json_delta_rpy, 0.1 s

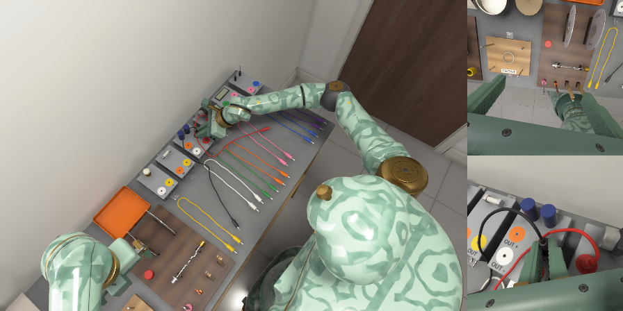R 679 -117 51, 53 45 -72, 66 -75 1, 11. L 416 329 314, 0 0 -100, 0 -100 0, 110. Base. Camera 215 219 974, 30 -34 -89, -74 -67 0

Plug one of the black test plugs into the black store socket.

{"right": {"position": {"x": 0.0, "y": 0.0, "z": 0.3}, "grip": 0.24}}
